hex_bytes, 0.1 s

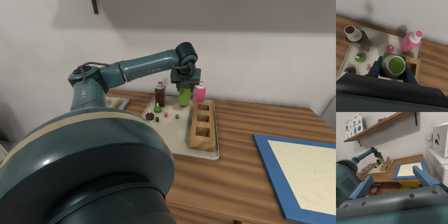R 404 138 -188, -12 7 99, 99 7 12, 110. L 77 284 611, 10 82 57, 99 0 -17, 48. Base. Head 61 34. Camera 428, 0 56 83, 100 0 0

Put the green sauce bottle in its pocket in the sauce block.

8008008008008008000007F18F076D7F6801814961800800800800800
